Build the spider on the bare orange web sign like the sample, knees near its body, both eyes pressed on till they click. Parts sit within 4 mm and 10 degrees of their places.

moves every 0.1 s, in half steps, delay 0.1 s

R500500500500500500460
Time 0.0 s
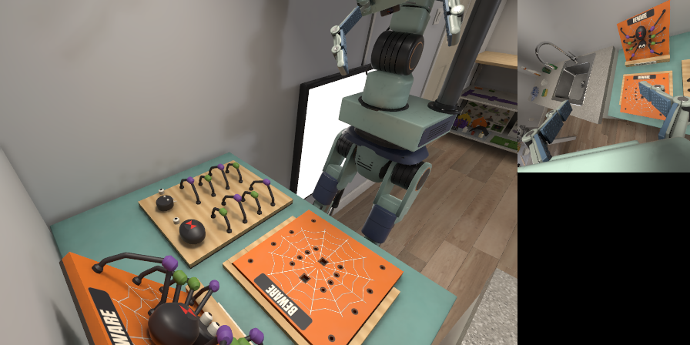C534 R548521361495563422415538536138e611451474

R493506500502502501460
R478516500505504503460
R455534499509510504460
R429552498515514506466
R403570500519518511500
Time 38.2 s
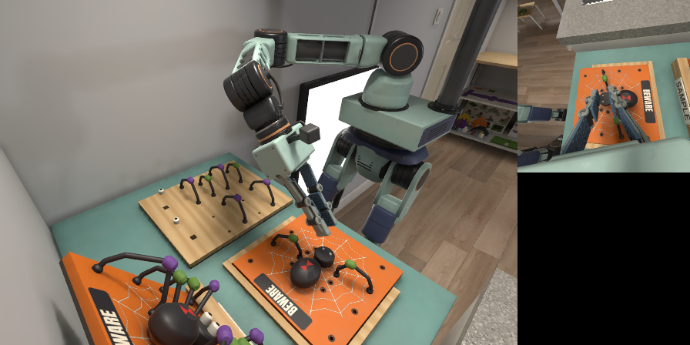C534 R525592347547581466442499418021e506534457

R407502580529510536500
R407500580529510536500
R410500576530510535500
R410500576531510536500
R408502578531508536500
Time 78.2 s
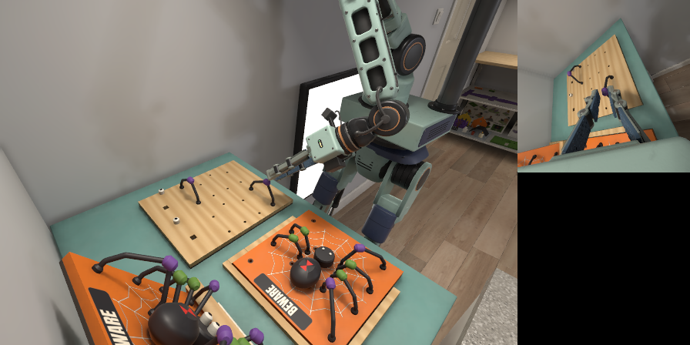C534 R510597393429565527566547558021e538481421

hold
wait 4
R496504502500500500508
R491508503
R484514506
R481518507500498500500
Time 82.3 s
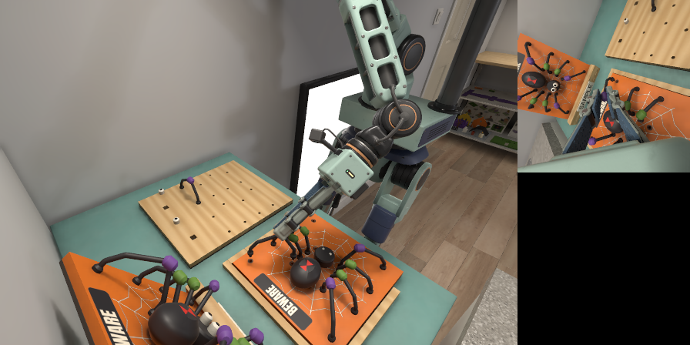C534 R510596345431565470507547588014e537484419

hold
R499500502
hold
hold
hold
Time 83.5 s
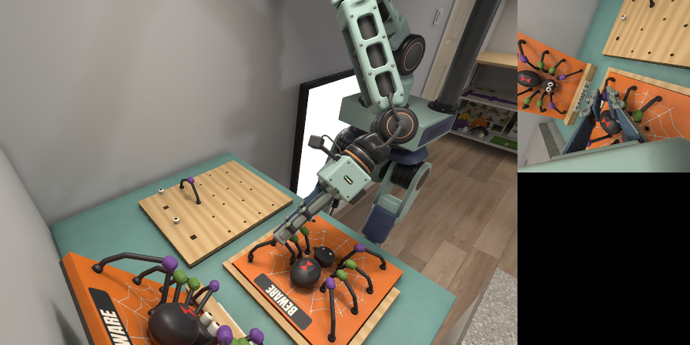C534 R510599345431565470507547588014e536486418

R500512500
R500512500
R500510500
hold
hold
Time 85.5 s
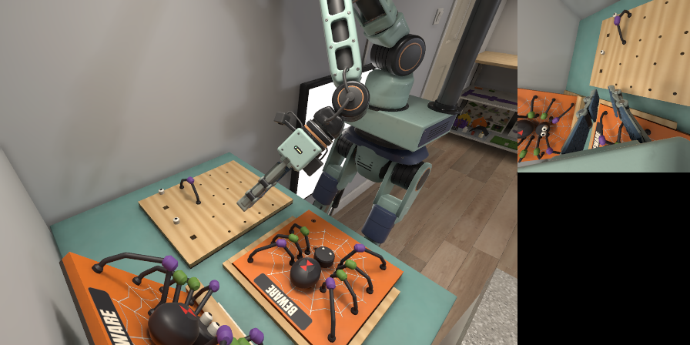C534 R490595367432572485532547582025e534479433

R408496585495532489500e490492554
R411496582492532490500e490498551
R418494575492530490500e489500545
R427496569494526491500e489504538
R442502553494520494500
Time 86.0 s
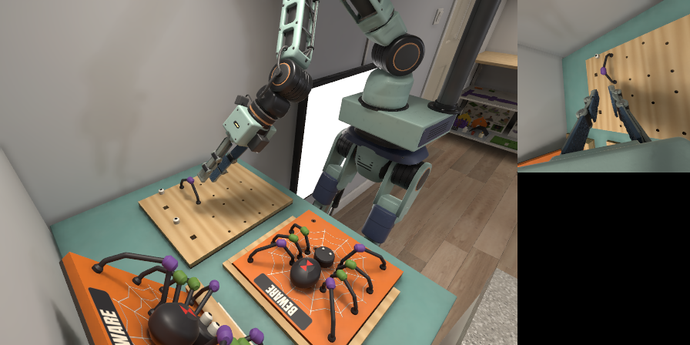C534 R467594389438578500559547566025e531478448

R458508537497514498500
R477512520498510499500
R492514509
hold
R500502500
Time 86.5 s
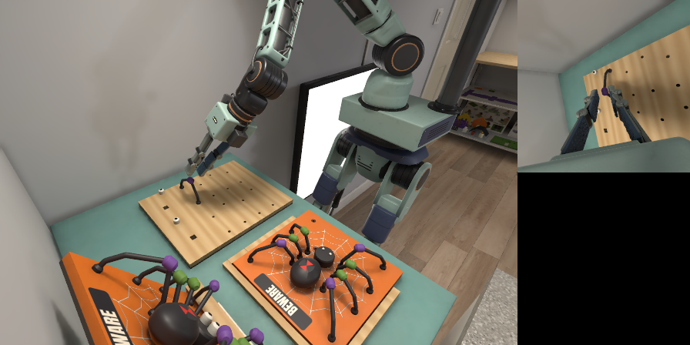C534 R459596397440580504566547559025e528480452

hold
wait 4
R496504499500500500504
R493510500
R487518501
R486524500
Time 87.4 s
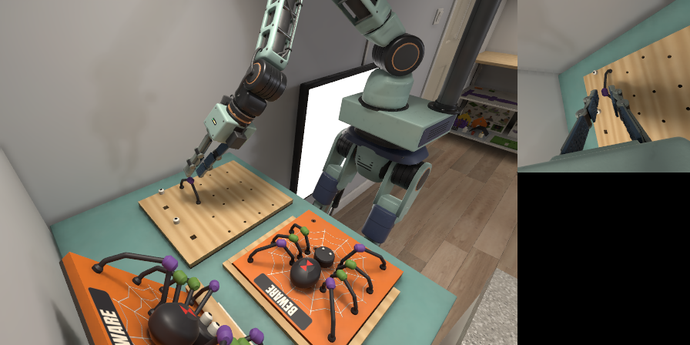C534 R458597397440580504566547559029e527481452

R486520500
R487512501
R494508501
hold
hold
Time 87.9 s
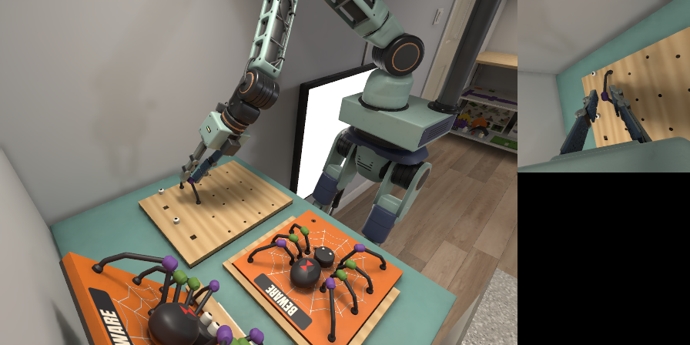C534 R455602397440580504566547559029e525485451

hold
R500498500500498500480
hold
hold
hold
hold
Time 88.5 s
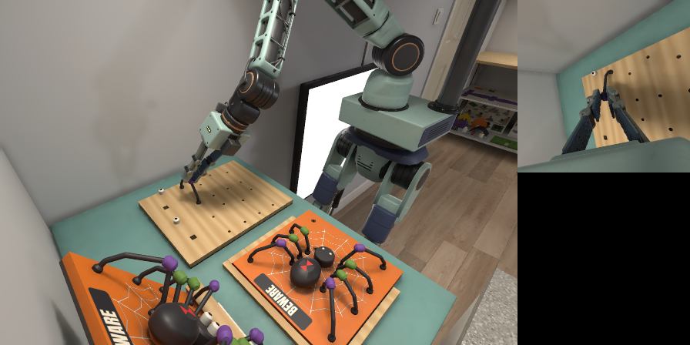C534 R455602397440580503565547559015e525485451

hold
R502494501
R502484501
R506466499500502500500
R513444495500506500500e524470507
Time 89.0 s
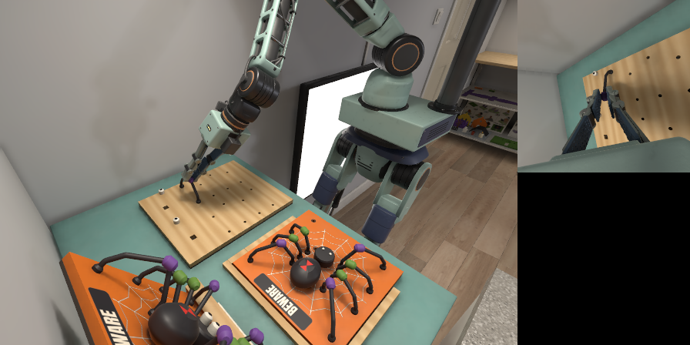C534 R455600397440580503565547559015e526483451

R530424484500510500500e535460502
R548418475500516500500
R571428463500522500500
R592448454501528498500
R603472451501534498500
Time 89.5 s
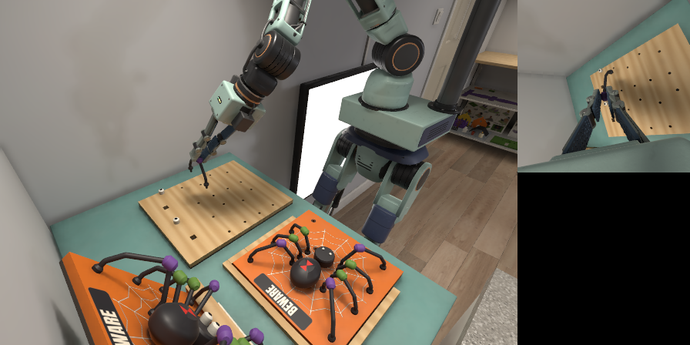C534 R466581392440580509572548551015e536473449

R608488448501536498500e513508431
R609498446502536501500e506518427
R611502447500536500500e508522424
R612502445501536498500e512526421
R609500446501534498500e516530424
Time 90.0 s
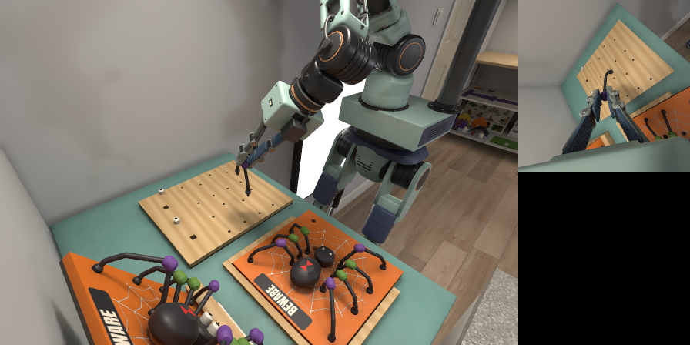C534 R494578377446580527584548526015e540474431

R608502448500534500500e517532425
R607504449500534500500
R597514452501530498500
R580528460501526498500
R557544473500518500500
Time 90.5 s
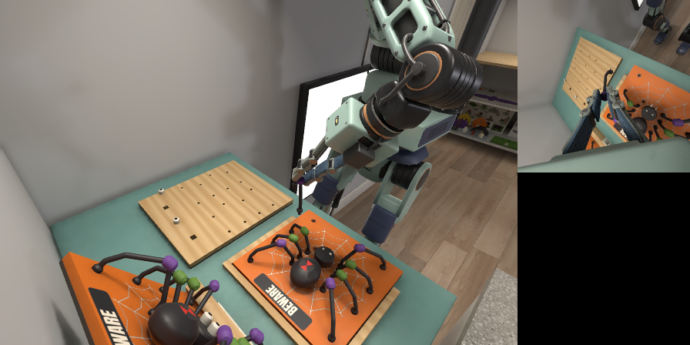C534 R521578364457580542588547501015e545483411

R536558483497512501500
R517564492e491538474
R506560499
R500546500
R500528500
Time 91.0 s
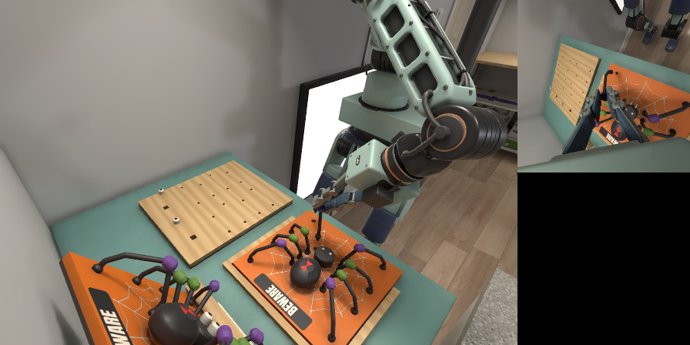C534 R532594359462580547588547490015e546493401

R500514500
R500506500
hold
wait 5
R500502500
R499504502
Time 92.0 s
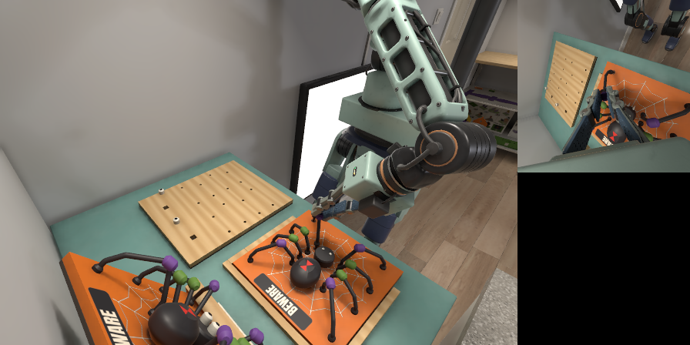C534 R532598359462580546588547490015e545495400

R498508503
R497510501
R498510499
R501510498
R500514500
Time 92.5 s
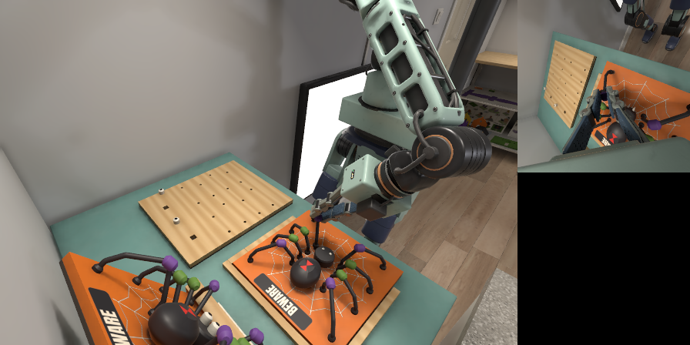C534 R532599359462580546588547490015e545496399

R500512500
R500508500
R500504500
hold
hold
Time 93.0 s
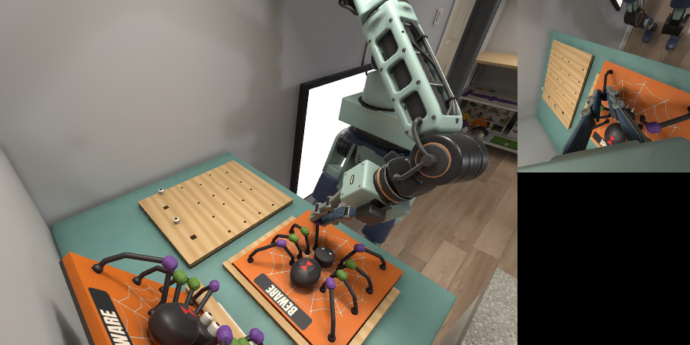C534 R532602359462580546588547490015e545497398

R500504500500502500510
hold
hold
hold
R502494501
R508482498
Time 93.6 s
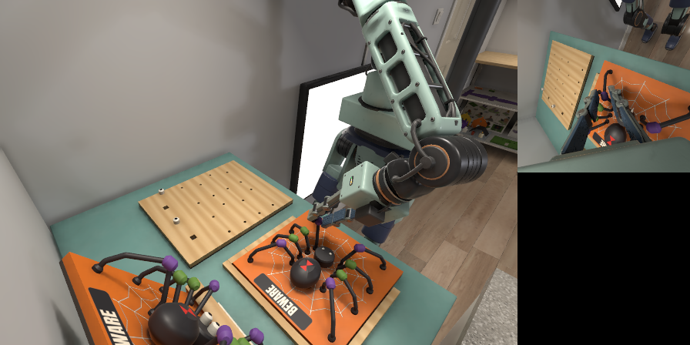C534 R532602359462580547587547489025e545498398

R510466500499498497500
R507448500e500470522
R486448503496496495500
R454468507491492492500
R422486512489488488500
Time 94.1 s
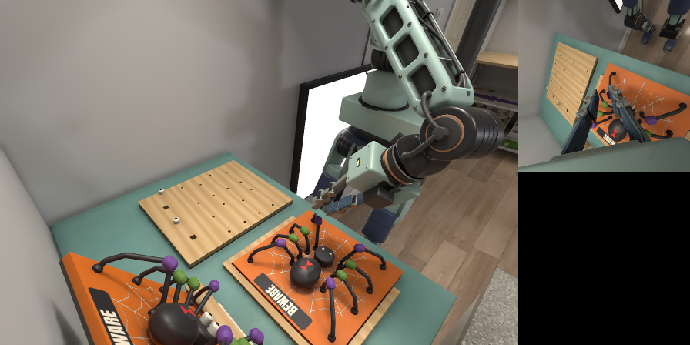C534 R532592359463582544589545490025e545491403

R396494514487486484500
R381500516483484482500e444492578
R374502518482484480500e442502582
R371502519482484480500e444512578
R375500517483484482500e446524569
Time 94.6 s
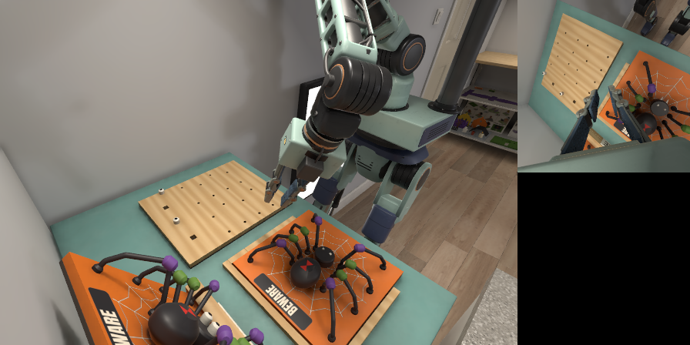C534 R504591364472592528595530497025e532488422

R372500517483484482500
R372502517482484480500
R374506518482486480500
R379514517483488482500
R392530514487488484500
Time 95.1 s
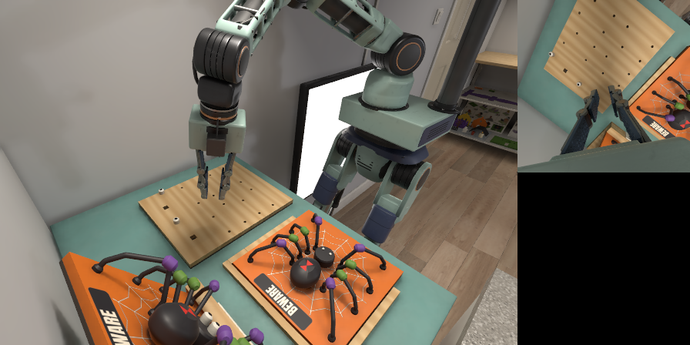C534 R473591368486598512599514507025e518499437

R410548512490490486500
R434560508492494490500
R463562504495496497500
R486552500498498499500
R495536497
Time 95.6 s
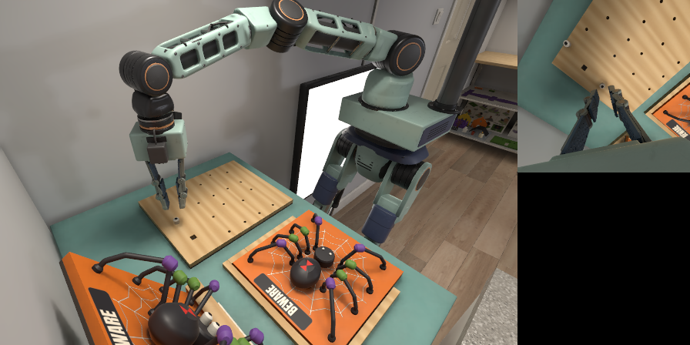C534 R448603373500600500599500514025e512521432

R499520497
R501508498e498504506
Re498504506
hold
hold
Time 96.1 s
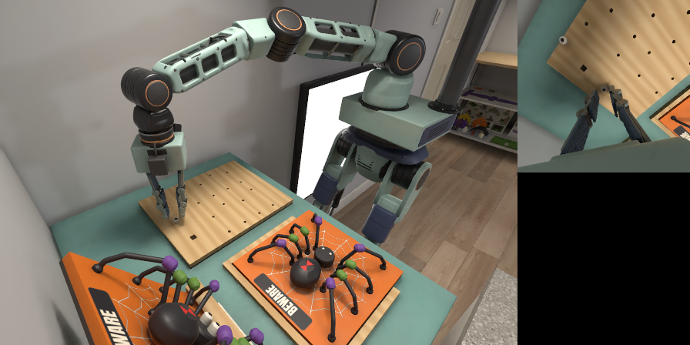C534 R448609373500600500599500514025e511525432

hold
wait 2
R500506500500498500503
R502512501
R502520501
R501526503
